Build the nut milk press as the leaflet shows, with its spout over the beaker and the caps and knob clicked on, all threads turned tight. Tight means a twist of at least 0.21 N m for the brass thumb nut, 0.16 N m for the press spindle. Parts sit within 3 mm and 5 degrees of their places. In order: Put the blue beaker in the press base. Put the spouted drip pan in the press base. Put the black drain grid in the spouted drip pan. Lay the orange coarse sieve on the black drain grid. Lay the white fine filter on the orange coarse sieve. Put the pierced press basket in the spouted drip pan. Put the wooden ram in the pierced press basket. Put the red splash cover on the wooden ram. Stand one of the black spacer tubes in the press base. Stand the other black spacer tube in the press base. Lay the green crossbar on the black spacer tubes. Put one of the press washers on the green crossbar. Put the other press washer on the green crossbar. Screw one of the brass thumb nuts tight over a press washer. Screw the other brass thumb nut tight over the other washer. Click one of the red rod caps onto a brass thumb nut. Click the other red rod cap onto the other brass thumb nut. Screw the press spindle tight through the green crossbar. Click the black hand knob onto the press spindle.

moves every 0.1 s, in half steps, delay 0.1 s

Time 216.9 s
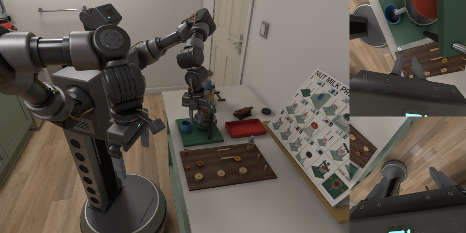C534 R470607362500600500463500407110e407536362 L517657466500600500597500475024e529565522

L459606480500450500500e518576445
L463600483498452501500e511572450
L469584486498460501500
L478560491500470500500
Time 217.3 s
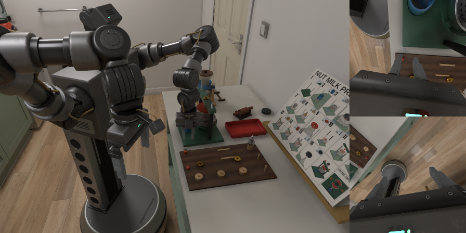C534 R471607361500600500463500407110e407536362 L510675462500600500600500504028e532576513

L488532494500482500500
L495514498
hold
hold
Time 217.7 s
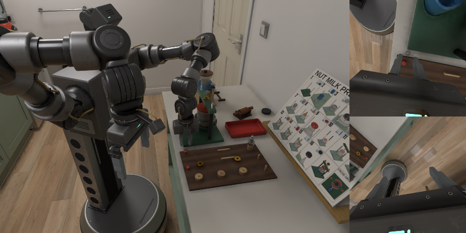C534 R471607362500600500463500407110e407536362 L508681461500600500599500515028e532583509

hold
L501516502
L499532503
L499542503
L499536503
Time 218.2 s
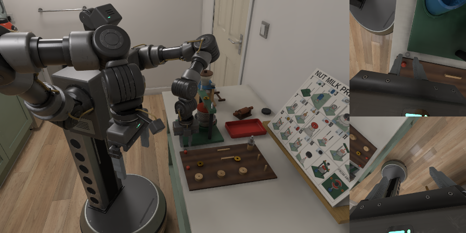C534 R470607362500600500463500407110e407536362 L508685461500600500599500515028e533587508

L499524503
L501512502
L500506500
L500504500
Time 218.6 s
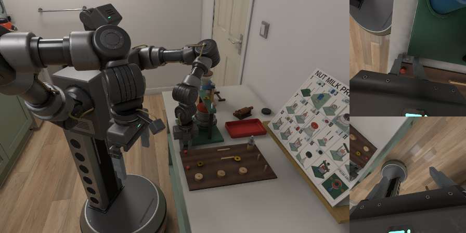C534 R471607362500600500463500407110e407536362 L508689462500600500599500515028e534590508

L500504500
L500504500
hold
hold
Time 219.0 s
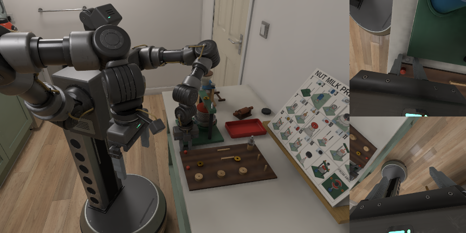C534 R470607362500600500463500407110e407536362 L508690462500600500599500515028e534590508

L500502500500500500483
hold
hold
hold
hold
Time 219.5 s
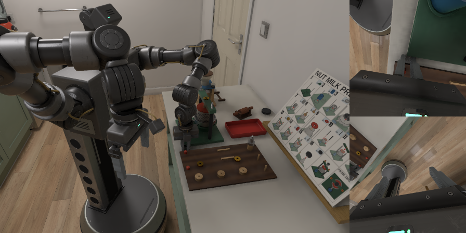C534 R470607362500600500463500407110e407536362 L508690462500600500599500515014e534590508

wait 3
L500480500
L501456502
L506426504e492436520
L512408507
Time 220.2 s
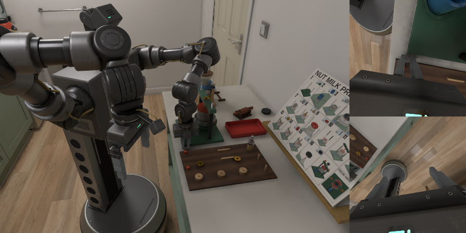C534 R471607361500600500463500407110e407536362 L508685462500600500599500515014e533587509

L518394509
L523390511
L527390514
L528390513500498500500
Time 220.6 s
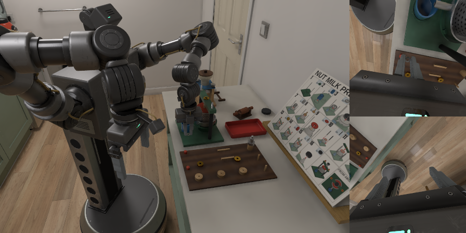C534 R471607362500600500463500407110e407536362 L512662464500600500599500515014e530569518

L530392516e476428547
L536394518500496500500e472430547
L549400523e465426548
L559410529e463432547
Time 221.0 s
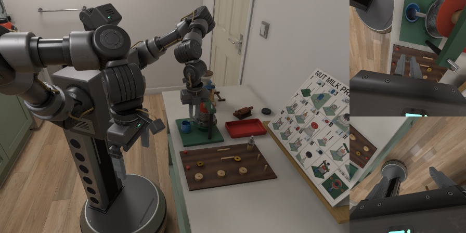C534 R470607362500600500463500407110e407536362 L519641468500600500599500517014e525555528

L575424535e471448545
L581442539e483470537
L575464535500498500500
L559484529
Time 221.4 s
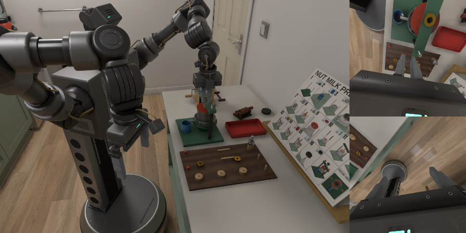C534 R470607362500600500463500407110e407536362 L534629475500600499599500517014e521548536

L535496517
hold
hold
L497500499502500499500
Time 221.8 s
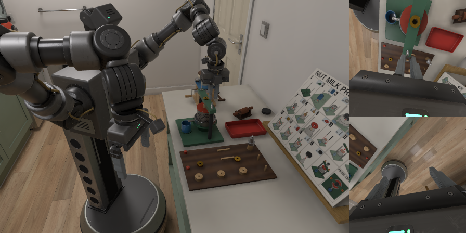C534 R471607362500600500463500407110e407536362 L538629477500600499598500517014e521548537

hold
hold
L501510502
L499520503
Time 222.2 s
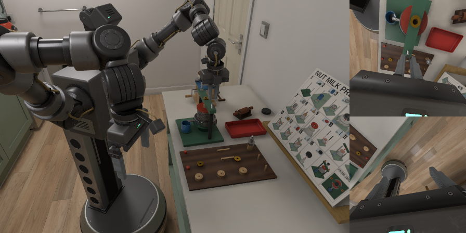C534 R471607362500600500463500407110e407536362 L538629477500600500598500517014e521548537

L499522503
L501514502
hold
hold
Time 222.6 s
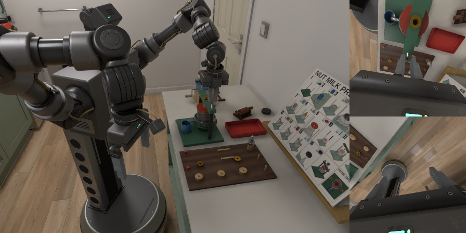C534 R471607362500600500463500407110e407536362 L538632477500600500598500517014e523550537

hold
L498500501
L500502500
L500506500
L500510500
L498512501
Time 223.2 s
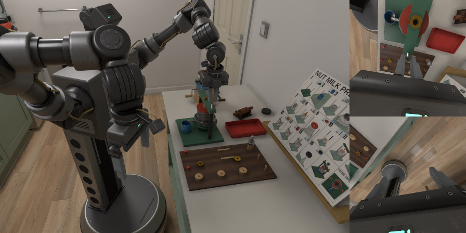C534 R471607362500600500463500407110e407536362 L538632477500600500598500517014e523550537

L500512500
L500512500
L500514500
L500512500
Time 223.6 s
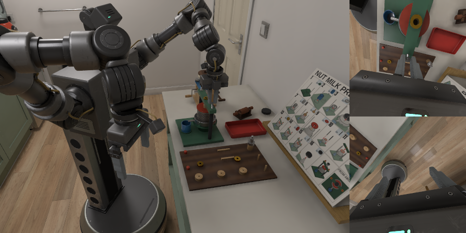C534 R471607362500600500463500407110e407536362 L538635477500600500598500517014e524552537

L500512500
L500512500
L498514501
L498512501
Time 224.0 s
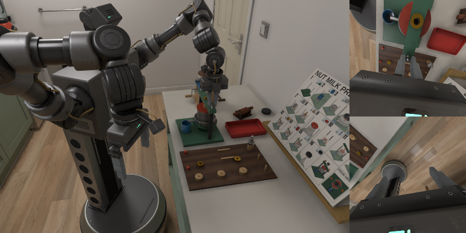C534 R471607362500600500463500407110e407536362 L538638477500600500598500517014e525554537

L500512500
L500512500
L500514500
hold
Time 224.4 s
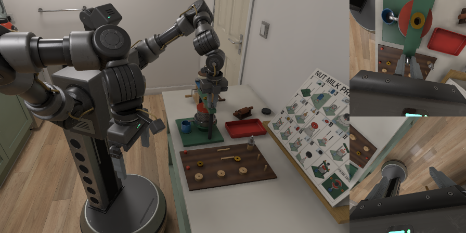C534 R471607362500600500463500407110e407536362 L538640477500600500598500517014e526555537

hold
L499502503
hold
hold
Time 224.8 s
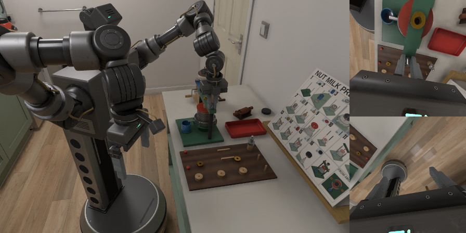C534 R471607362500600500463500407110e407536362 L538641477500600500598500517014e527555537

L500502500500500500511
hold
hold
hold
hold
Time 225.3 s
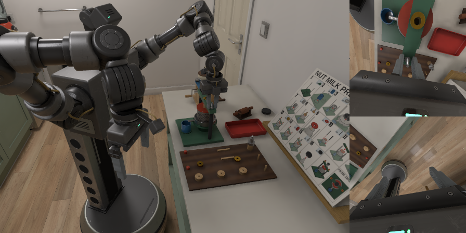C534 R471607362500600500463500407110e407536362 L538641477500600500598500518025e527555537

hold
L500478500e487482502
L499454498
L495432485
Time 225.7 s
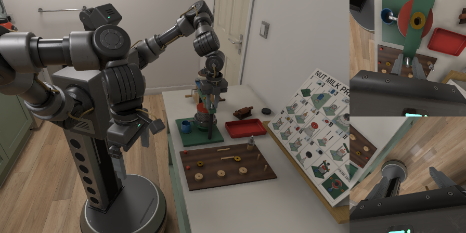C534 R471607362500600500463500407110e407536362 L538639477500600500598500517025e525553537

L484440468
L477482442
L471532423501502502504
L471572416
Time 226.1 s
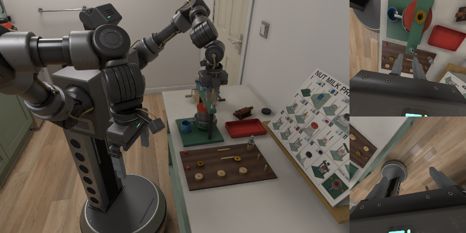C534 R470607362500600500463500407110e407536362 L535631470500600500598500517025e522551528

L472588420498502501504e512550419
L471594427
L471596432497502499504
L472596433
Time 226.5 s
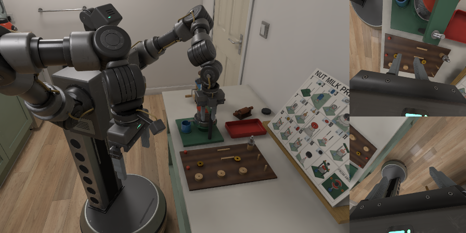C534 R471607361500600500463500407110e407536362 L530646456499600500599501516033e524558516

L474598433500502500503
L476598432
L475594434e485566423
L478576446
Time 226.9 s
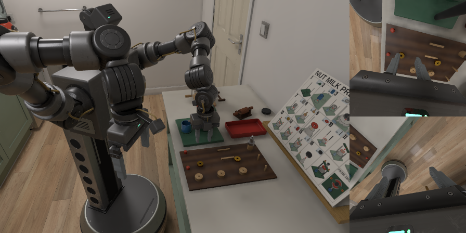C534 R471607362500600500463500407110e407536362 L525664443499600500599501515040e524572501

L484556459499502498500
L491532478
L497514493499500498503
hold
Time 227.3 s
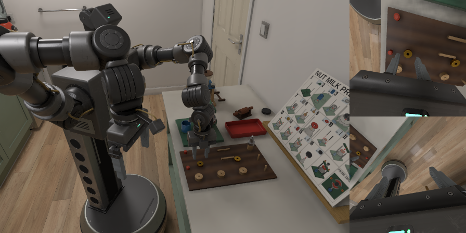C534 R470607361500600500463500407110e407536362 L522677434500600500599500514040e521581491

L501498502498500501500
hold
hold
hold
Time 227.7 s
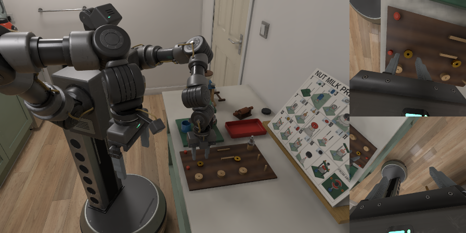C534 R470607362500600500463500407110e407536362 L522677434500600500599500514043e522581491

L502522499
L503544496502500499500
L503556496
L501546497
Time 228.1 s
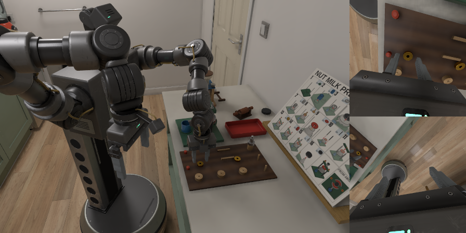C534 R470607362500600500463500407110e407536362 L523682434500600500599500514043e522584490

L501530502
hold
hold
hold
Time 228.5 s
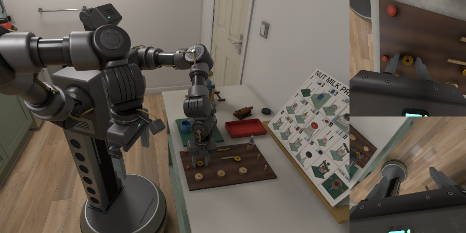C534 R471607362500600500463500407110e407536362 L523687434500600500599500514043e522589489

L499500498500500500460
L500500500500500500460
L500500500500500500460
L501498502500500500463
hold
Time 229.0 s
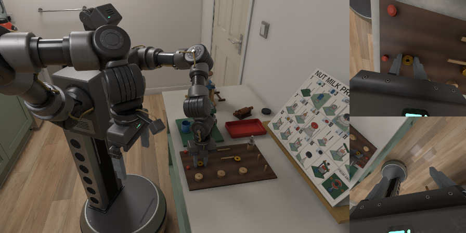C534 R471607361500600500463500407110e407536362 L523687434500600500599500514025e522589489

hold
hold
hold
L498500501
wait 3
L499476503
L499450512500498500500e500456518
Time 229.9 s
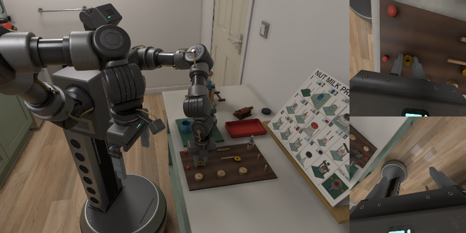C534 R471607362500600500463500407110e407536362 L523687434500600500599500514025e522588489

L493430537499490498500
L488426563500480500500
L486424582500476500500
L486426587501474502500
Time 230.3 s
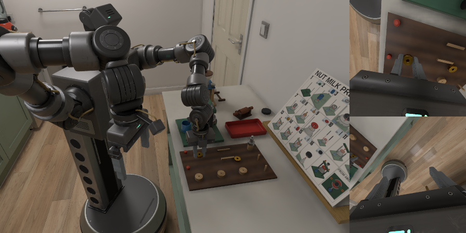C534 R470607361500600500463500407110e407536362 L521676440501600500598499521025e524579496

L485426587501474502500
L482426587501474502500e513442587
L482424587501474502500
L483424588501474502500
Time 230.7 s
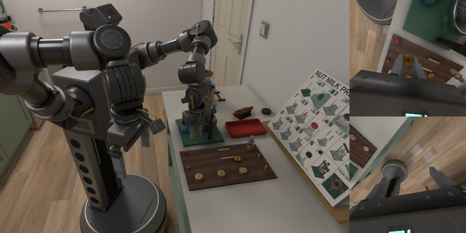C534 R471607362500600500463500407110e407536362 L518661456500600500593500537025e528569513

L488428590500470500500
L493430592502466499500
L502434595503466501500
L507436597503470501500e485462607
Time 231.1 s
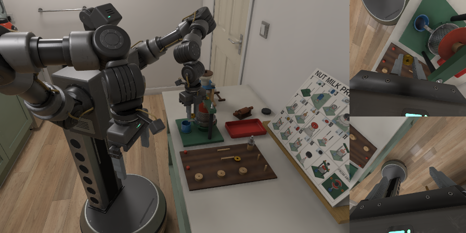C534 R471607362500600500463500407110e407536362 L516647473501600499584500554025e528559531

L515442599501474502500e473456613
L523446602501476502500e463456616
L532454602501478502500e466470612
L537460600500480500500e462480605
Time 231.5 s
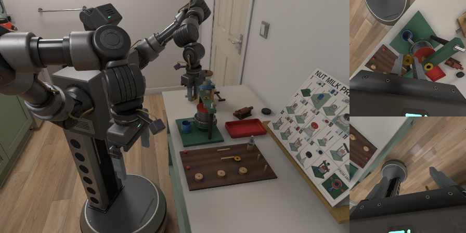C534 R471607362500600500463500407110e407536362 L518636492500600500572500569025e523551553

L545466598502480499500e459484600
L548472595502478499500e462492587
L543478579502482499500e468492567
L533484559500486500500e471490545
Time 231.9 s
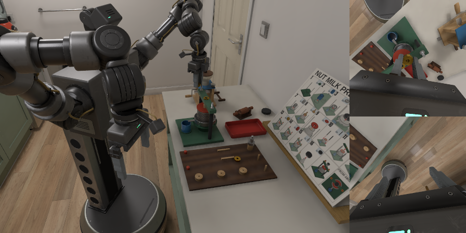C534 R471607362500600500463500407110e407536362 L526629512500600500562500578025e516548573

L518492533e479488521
L508496512502496499500
hold
hold
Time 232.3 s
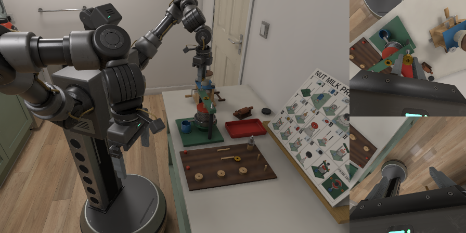C534 R471607362500600500463500407110e407536362 L530627520500600500557500582025e511547579

hold
L500502500
L500506500
L500510500498500501500
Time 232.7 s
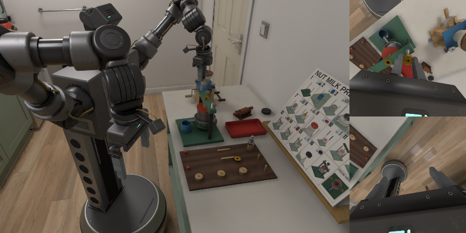C534 R471607362500600500463500407110e407536362 L530627520500600500557499582025e512546579

L502512499
L503512501
L501512502
L501512502
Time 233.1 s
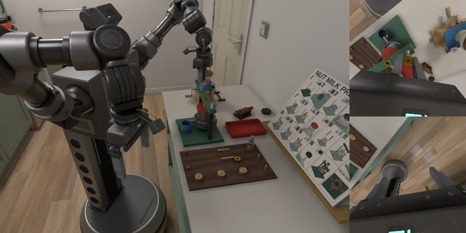C534 R471607362500600500463500407110e407536362 L530629520500600500557500582025e513548579

L500512500
L502512499
L500512500
L501510502
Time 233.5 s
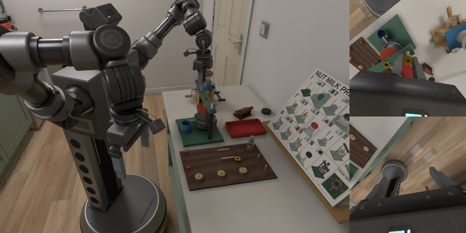C534 R471607362500600500463500407110e407536362 L531632520500600500557500582025e514550579

L501510502
L500510500
L500514500
L500512500
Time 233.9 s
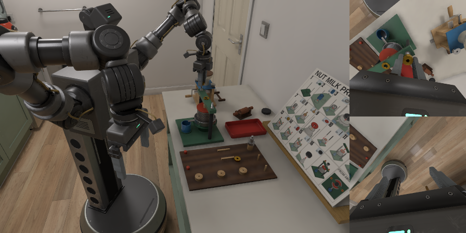C534 R470607362500600500463500407110e407536362 L530634520500600500557500582025e515550579

L500512500
L500512500
L500512500
L500512500
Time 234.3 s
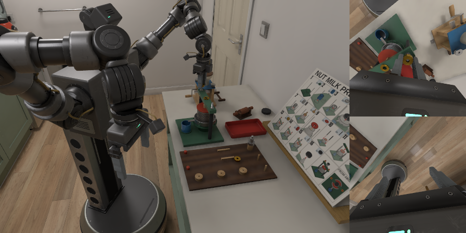C534 R470607362500600500463500407110e407536362 L530636520500600500557500582025e516552579

L500512500
L500512500
hold
hold
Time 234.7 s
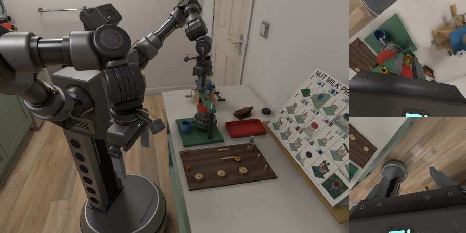C534 R471607362500600500463500407110e407536362 L530639520500600500557500582025e517553579

L502502499500544500500e497498499
L502502499500588500500
L502502499500616500500e497496499
L503502501500620500500
